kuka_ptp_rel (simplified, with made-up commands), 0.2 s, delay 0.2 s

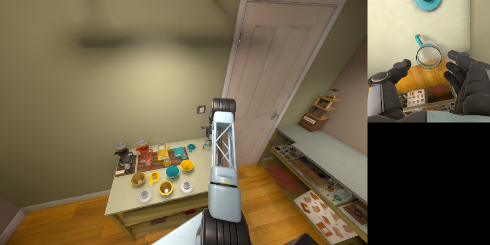R joints 37 59 -1 72 2 49 -3, 717 -501 142, 0 1 -100, 81 -58 0, 87, tips 0 -56 176, 30 53 178, 0 54 178, -30 54 178. Torso joints 631. Base. Camera 18 163 1000, 73 -38 -58, -46 -89 0

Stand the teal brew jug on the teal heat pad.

PTP_REL {A1 -0.57, A2 1.32, A3 -0.48, A4 0.26, A5 -0.01, A6 -1.78, A7 0.84}
